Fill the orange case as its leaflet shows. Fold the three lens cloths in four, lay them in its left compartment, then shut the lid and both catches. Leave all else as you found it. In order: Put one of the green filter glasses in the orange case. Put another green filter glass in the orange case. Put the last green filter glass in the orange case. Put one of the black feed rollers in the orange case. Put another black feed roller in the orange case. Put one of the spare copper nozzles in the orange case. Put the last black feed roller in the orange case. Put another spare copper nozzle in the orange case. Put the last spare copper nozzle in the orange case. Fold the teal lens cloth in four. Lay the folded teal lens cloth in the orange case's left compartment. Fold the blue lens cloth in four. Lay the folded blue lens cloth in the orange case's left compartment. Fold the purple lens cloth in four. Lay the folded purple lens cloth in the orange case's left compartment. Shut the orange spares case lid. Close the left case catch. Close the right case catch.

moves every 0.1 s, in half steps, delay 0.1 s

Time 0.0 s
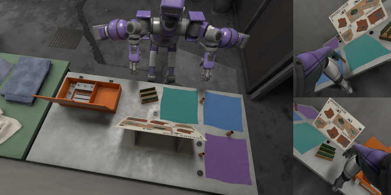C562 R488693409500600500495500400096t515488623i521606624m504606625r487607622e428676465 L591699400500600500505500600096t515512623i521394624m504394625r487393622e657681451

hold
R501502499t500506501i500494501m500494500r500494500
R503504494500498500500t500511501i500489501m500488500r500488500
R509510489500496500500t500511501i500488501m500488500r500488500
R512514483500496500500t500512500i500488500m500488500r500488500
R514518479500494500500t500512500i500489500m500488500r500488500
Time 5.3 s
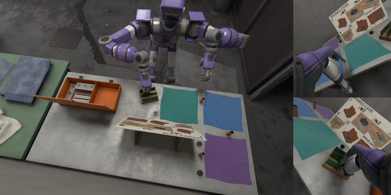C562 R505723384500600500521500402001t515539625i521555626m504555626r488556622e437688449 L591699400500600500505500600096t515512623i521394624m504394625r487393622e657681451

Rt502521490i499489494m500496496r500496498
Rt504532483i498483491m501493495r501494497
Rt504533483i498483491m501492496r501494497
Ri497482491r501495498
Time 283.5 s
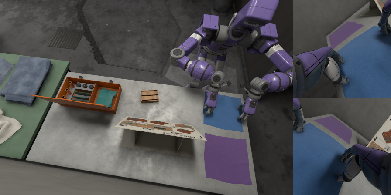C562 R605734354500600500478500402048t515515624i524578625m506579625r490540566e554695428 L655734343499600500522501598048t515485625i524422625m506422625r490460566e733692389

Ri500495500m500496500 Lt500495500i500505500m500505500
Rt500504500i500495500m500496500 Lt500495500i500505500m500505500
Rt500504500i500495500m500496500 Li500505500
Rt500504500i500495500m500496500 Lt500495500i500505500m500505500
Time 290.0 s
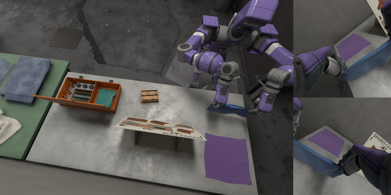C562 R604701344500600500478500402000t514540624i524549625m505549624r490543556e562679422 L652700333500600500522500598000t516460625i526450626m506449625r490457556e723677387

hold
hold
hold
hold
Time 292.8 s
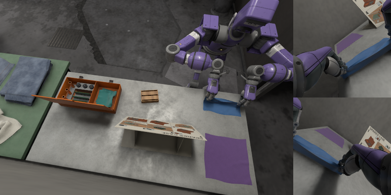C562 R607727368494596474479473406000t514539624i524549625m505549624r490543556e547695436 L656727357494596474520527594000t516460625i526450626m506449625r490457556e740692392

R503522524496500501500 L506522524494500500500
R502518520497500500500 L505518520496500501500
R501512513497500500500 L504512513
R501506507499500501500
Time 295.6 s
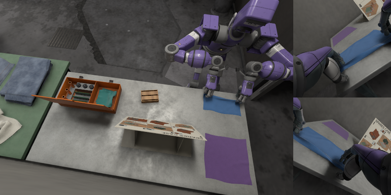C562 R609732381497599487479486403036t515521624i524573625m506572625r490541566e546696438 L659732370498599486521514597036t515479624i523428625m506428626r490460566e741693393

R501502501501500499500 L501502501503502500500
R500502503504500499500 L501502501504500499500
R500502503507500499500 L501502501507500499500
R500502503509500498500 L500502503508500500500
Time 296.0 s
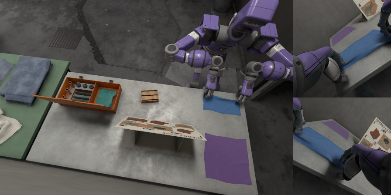C562 R610732381497599487479487403036t515521624i524573625m506572625r490541566e546696438 L659732370498599487522513597036t515479624i523428625m506428626r490460566e741693393

R503504506509498498500 L501504504508500500500
R502502511509498498500 L502504509509500498500
R502502514506500497500 L504502513509500498500
R504502519506500497500 L504500519507500499500
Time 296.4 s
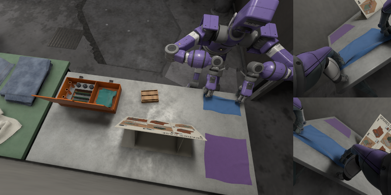C562 R610733382499600494479494402036t515521624i524573625m506572625r490541566e546696438 L659733372498600494522506597036t515479624i523428625m506428626r490460566e741693393

R505502523506500500500 L505500523504500499500e503492500
R506498524506500500500 L506500524504500499500
R506496521504500499500 L505498523504500499500
R504490516504500499500e499486501 L505490517504500499500
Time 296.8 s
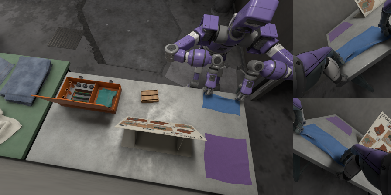C562 R611733386499600497479497402036t515521624i524573625m506572625r490541566e546696438 L660733376499600497522503598036t515479624i523428625m506428626r490460566e741692393

R502482511 L502482511
R502478509 L501476507
R503476506 L501476507
R500476503 L501478504
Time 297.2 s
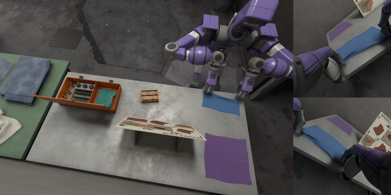C562 R612730390500600500479500402036t515521624i524573625m506572625r490541566e545693439 L661730379500600500522500598036t515479624i523428625m506428626r490460566e741690393

R500480503 L500480503
R501486501 L500484503
R501490501 L501488501
R500494500 L500494500
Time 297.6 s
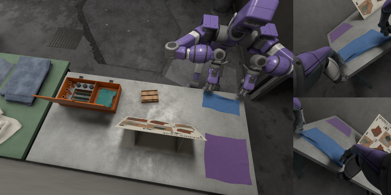C562 R612726391500600500479500402036t515521624i524573625m506572625r490541566e546691438 L661726380500600500522500598036t515479624i523428625m506428626r490460566e741688393

hold
hold
hold
R497496500 L496498498500504500500t500506500i500494500m500494500
R494492500 L493496495500510500500t500507500i500493500m500493500
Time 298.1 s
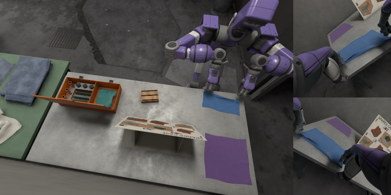C562 R612725391500600500479500402036t515521624i524573625m506572625r490541566e546690438 L661725380500600500522500598036t515479624i523428625m506428626r490460566e741687393

R489486500 L489492494500516500500
R485482498 L485490492500522500500
R482478498 L479488489500526500500
R479476498 L478486488500528500500
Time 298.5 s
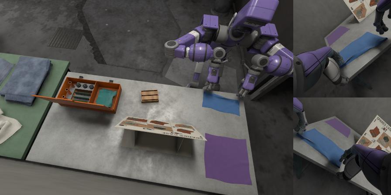C562 R610722390500600500479500402036t515521624i524573625m506572625r490541566e545689440 L659723379500600500533500594050t515485624i523421625m506421626r490460566e741687393

R479476498 L476486486500530500500
R479474498 L478486488501532501500e501496501
R479474498 L478486488501532501500e501494501
R479476498 L478486488499530501500
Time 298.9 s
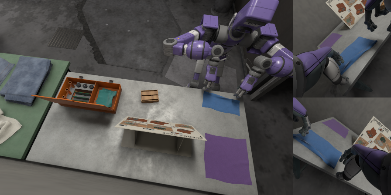C562 R605717390500600500479500402036t515521624i524573625m506572625r490541566e542687443 L654720376500600501553499585050t515486624i523421625m506421626r490460566e741687393

R476476498 L476486486499530501500
R476480498 L476490486500530500500
R475480496 L476492486500530500500
R472482496500498500500 L478496485500532500500
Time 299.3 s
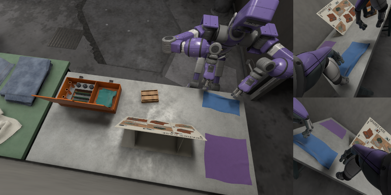C562 R600712390500600500479500402036t515521624i524573625m506572625r490541566e541685447 L649718373500600500570500571050t515486624i523421625m506421626r490460566e740687392

R472484496500496500500 L479500486500532500500
R470484497500496500500 L478502485500532500500
R470486497500494500500 L478502485501530501500
R469488496500494500500 L479502486500530503500
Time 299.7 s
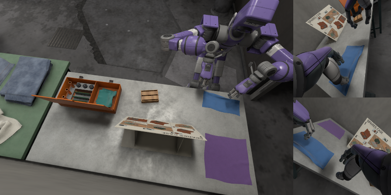C562 R594708389500600500481500402036t515521624i524573625m506572625r490541566e538685452 L644717370501600500585499552050t515486624i523421625m506421626r490460566e737688391

R468490494500494500500 L478502485499532501500
R469490496500494500500 L479504484500530500500e478502491
R468490497500496500500 L478502485500530500500
R469488496500496500500 L479502486500530500500
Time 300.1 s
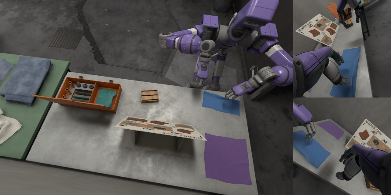C562 R588706388500600500486500401036t515521624i524573625m506572625r490541566e536685457 L640718367500600500595500532050t515486624i523421625m506421626r490460566e733690389

R469488496500494500500 L479502486500530500500
R470490497500494500500 L479504484500530500500
R468490497500496500500 L478504485500532500500
R468490497500496500500 L478508488500532500500
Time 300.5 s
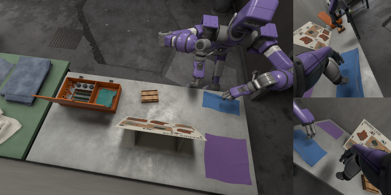C562 R581703387500600500489500401036t515521624i524573625m506572625r490541566e535686461 L635718364500600500599500510050t515486624i523421625m506421626r490460566e726691387

R468490497500494500500 L476524492500532500500
R469490496499494501500 L476540498500530500500
R472492496499496501500 L480548502499522501500
R476492498500496500500e497494514 L489550502500514500500e490524501
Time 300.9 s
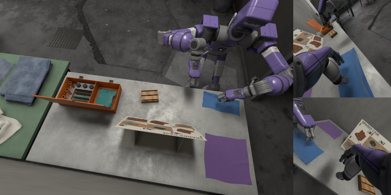C562 R574701386500600500493500400036t515521624i524573625m506572625r490541566e534686464 L630723362500600501599500487050t515486624i523421625m506421626r490460566e718695385

R482492498 L494544500e496518501
R487494498500498500500 L497534500e501512501
R494498500 L500520500
hold
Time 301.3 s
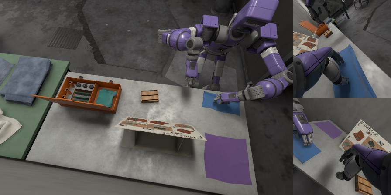C562 R570700386500600500496500400036t515521624i524573625m506572625r490541566e534685466 L628732362500600501598500480050t515486624i523421625m506421626r490460566e716699385

hold
hold
L500502500
L500504500
L500506500
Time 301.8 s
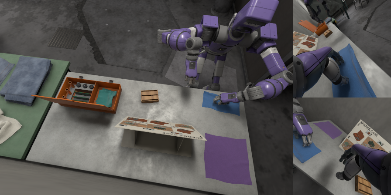C562 R570700386500600500496500400036t515521624i524573625m506572625r490541566e534685467 L628733362500600501598500481050t515486624i523421625m506421626r490460566e717699385

L500506500
L500506500
L500508500
Lm500499500
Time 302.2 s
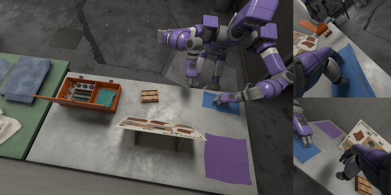C562 R570700386500600500496500400036t515521624i524573625m506572625r490541566e534685467 L628734363500600501598500481050t515486624i523421625m506421625r490460566e717700385

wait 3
Lt500495500i500505500m500504500
L500508500
Lt500495500m500505500
Lt500496500i500505500m500504500
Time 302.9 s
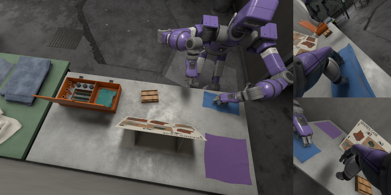C562 R570700386500600500496500400036t515521624i524573625m506572625r490541566e534685467 L628734363500600501598500481044t515483624i523424625m506424625r490460566e717700385

Lt500496500i500505500m500504500
Lt500496500i500505500m500504500
Lt501496500i500505500m500504500
Lt501496500i500505500m500504500
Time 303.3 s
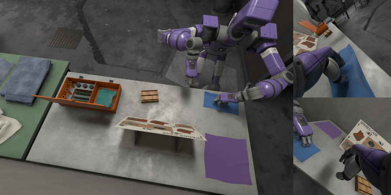C562 R570700386500600500496500400036t515521624i524573625m506572625r490541566e534685467 L628734363500600501598500481036t514480624i523429625m506429625r490460566e716700385

Lt500496500i500505500m500504500
Lt500496500i500505500m500504500
Lt500496500i500505500m500504500
Lt500496500i500505500m500504500
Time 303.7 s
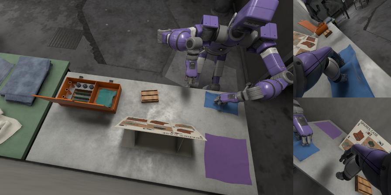C562 R570700386500600500496500400036t515521624i524573625m506572625r490541566e534685467 L628734363500600501598500481028t515477624i523434625m506434625r490460566e716700385

Lt500495500i500505500m500504500
Li500505500m500504500
Lt500495500i500505500m500504500
Lt501495500i500505500m500504500
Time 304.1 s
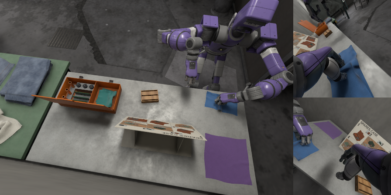C562 R570700386500600500496500400036t515521624i524573625m506572625r490541566e534685467 L628734363500600501598500481017t514472624i523441625m506439625r490460566e716700385

Lt501495500i500505500m500504500
Lt500495500i500505500m500504500
Lt500495500i500505500m500504500
Lt500495500i500505500m500504500
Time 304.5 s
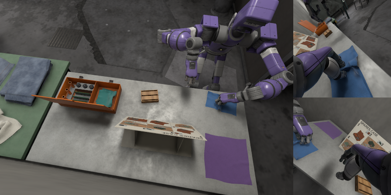C562 R570700386500600500496500400036t515521624i524573625m506572625r490541566e534685467 L628734363500600501598500481006t515467624i523448625m506444625r490460566e716700385

Lt500495500i500505499m500505500
Lt500494500m500505500
Lt500498500m500505500
Lm500506499
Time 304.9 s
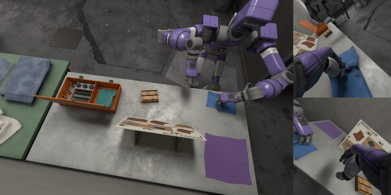C562 R570700386500600500496500400036t515521624i524573625m506572625r490541566e534685467 L628734363500600500598500481002t515465626i524450625m507448626r490460566e716700385

L501508499t502483494i498507497m499507496r500500499
Lt503470488i496512495m498512493r500500497
Lt505461481i494517492m498516489
Lr500500497
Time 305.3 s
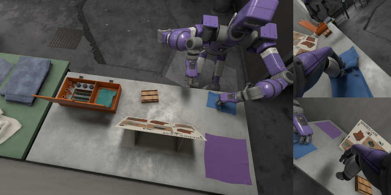C562 R570700386500600500496500400036t515521624i524573625m506572625r490541566e534685467 L628734363500600500598500481000t514464625i525451625m505449626r490460564e716700385

L501508499t506463482m500516490r500500497
hold
Lr500500497
Lr500499497
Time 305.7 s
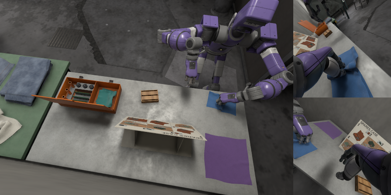C562 R570700386500600500496500400036t515521624i524573625m506572625r490541566e534685467 L628734363500600501598500481000t514463625i523451625m506450625r490460561e716700385

L501510499
Lr500499498
L501508499r500499498
hold
Lr500499499
Lr500499499
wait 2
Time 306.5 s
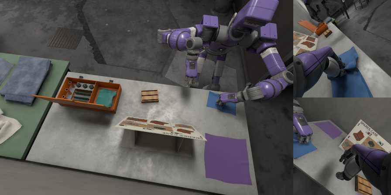C562 R570700386500600500496500400036t515521624i524573625m506572625r490541566e534685467 L628734363500600501598500481000t514463625i523451625m506450625r490457556e716700385

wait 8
L500502500
L500492500
L500478500
L500464500
R500500500 L500456500
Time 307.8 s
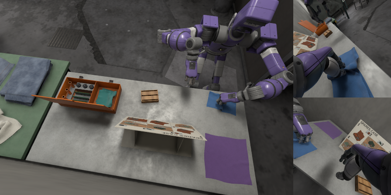C562 R570700386500600500496500400036t515521624i524573625m506572625r490541566e534685467 L628733363500600501598500481000t514463625i523450626m506450625r490457556e716699385

L500450500
L500446500
L500448500
L500446500e493466498
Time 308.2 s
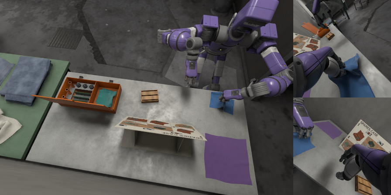C562 R570700386500600500496500400036t515521624i524573625m506572625r490541566e534685466 L628722363500600501598500481000t514463625i523450626m506450625r490457556e715694384

L500448500
L500450500
L500448500
L500448500
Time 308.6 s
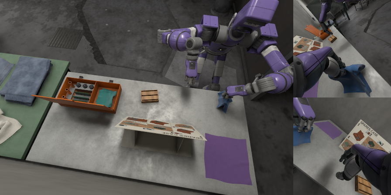C562 R570700386500600500496500400036t515521624i524573625m506572625r490541566e534685466 L628711363500600501598500481000t514463625i523450626m506450625r490457556e713688384

L500448500
L500446500
L500448500
L500450500e491464505
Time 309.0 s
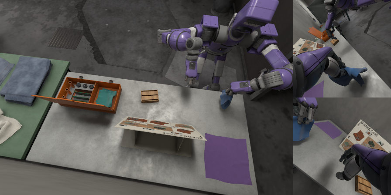C562 R570700386500600500496500400036t515521624i524573625m506572625r490541566e534685466 L628699363500600501598500481000t514463625i523450626m506450625r490457556e711682384

L500448500
L500452500
L499460501
L499468499
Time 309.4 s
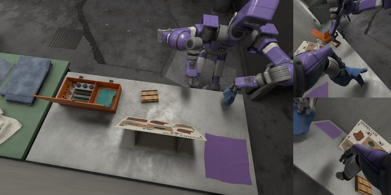C562 R570700386500600500496500400036t515521624i524573625m506572625r490541566e534685467 L629689363500600501598500481000t514463625i523450626m506450625r490457556e708675385

L499480499
L500490500
hold
hold
